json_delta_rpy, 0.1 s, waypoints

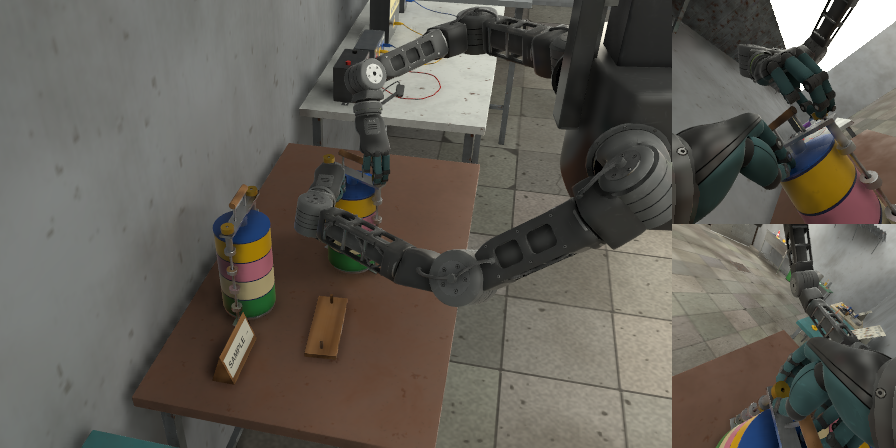R 449 -189 278, 0 0 -100, -21 98 -1, 20, tips 14 29 124, 24 64 125, 7 64 125, -10 41 63. L 539 -188 237, -7 -68 -73, 7 73 -68, 0, tips 15 -46 120, 24 -49 125, 6 -50 126, -10 -41 63. Base. Camera 430 1193 1125, 7 -81 -58, -100 -8 -1

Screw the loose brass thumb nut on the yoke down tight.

{"right": {"position": {"x": -1.7, "y": 0.8, "z": -0.6}, "rotation": {"roll": 0.1, "pitch": 0.1, "yaw": -13.9}, "grip": 0.06, "thumb": {"thumb_x": 2.4, "thumb_y": 16.5, "thumb_z": -4.7}, "index": {"index_x": -1.0, "index_y": -8.0, "index_z": -2.0}, "middle": {"middle_x": -1.1, "middle_y": -8.9, "middle_z": -3.0}, "ring": {"ring_x": 0.0, "ring_y": 0.0, "ring_z": -2.1}}, "left": {"position": {"x": -3.7, "y": 1.2, "z": -15.0}, "rotation": {"roll": 1.1, "pitch": 0.3, "yaw": 0.1}, "thumb": {"thumb_x": 0.3, "thumb_y": 3.9, "thumb_z": 1.8}, "index": {"index_x": -1.1, "index_y": 3.7, "index_z": -1.5}, "middle": {"middle_x": -0.5, "middle_y": 5.2, "middle_z": -1.8}, "ring": {"ring_x": 0.0, "ring_y": 0.1, "ring_z": -0.7}}, "base": {"forward": 0.0, "left": -0.1, "turn_left": 0.0}}
